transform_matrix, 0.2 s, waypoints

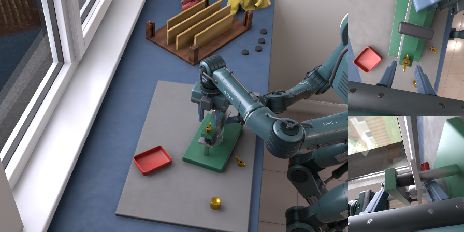R 504 67 124, 91 42 -1, -1 0 -100, 74. L 531 188 201, 0 0 -100, -98 22 0, 40. Base. Camera 429 1337 1305, 13 -71 -69, -98 -19 1
right matrix: 0.417 -0.007 0.909 0.504 -0.909 -0.003 0.417 0.067 0.000 -1.000 -0.008 0.124; gripper: 0.074
left matrix: -0.217 -0.976 -0.001 0.531 -0.976 0.217 -0.003 0.188 0.003 0.000 -1.000 0.201; gripper: 0.040
base: 0.000 0.000 0.000

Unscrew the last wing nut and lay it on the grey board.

right matrix: 0.409 -0.010 0.913 0.504 -0.913 0.005 0.409 0.067 -0.009 -1.000 -0.007 0.124; gripper: 0.034
left matrix: -0.200 -0.980 -0.001 0.530 -0.980 0.200 -0.003 0.190 0.003 0.000 -1.000 0.191
